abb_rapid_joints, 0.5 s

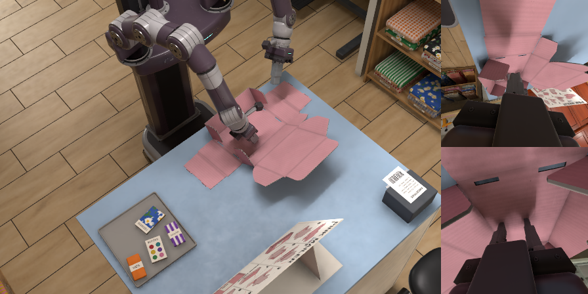R joints -9 57 8 86 41 34 59, 498 -35 19, -4 37 -93, -100 -9 0, 40. L joints 14 12 45 106 89 36 -8, 431 148 114, 36 -51 -78, 92 8 37, 0. Torso joints 721. Base. Camera 1338 -719 1584, -46 31 -83, 63 77 -7
T_ROB_R: MoveAbsJ [-9.1,56.7,8.3,86.3,40.8,34.2,58.8], vmax, fine, tool0;
T_ROB_R: g_MoveTo 39.8;
T_ROB_L: MoveAbsJ [13.9,12.4,44.6,105.8,88.6,35.6,-8.4], vmax, fine, tool0;
T_ROB_L: g_MoveTo 0.0;
Set_torso [721.3];
Set_base [0.0,0.0,0.0];

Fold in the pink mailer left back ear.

T_ROB_R: MoveAbsJ [-9.1,57.9,8.4,85.6,40.9,34.2,58.7], vmax, fine, tool0;
T_ROB_R: g_MoveTo 40.0;
T_ROB_L: MoveAbsJ [20.6,22.1,50.3,86.8,87.9,41.8,-34.9], vmax, fine, tool0;
T_ROB_L: g_MoveTo 0.3;
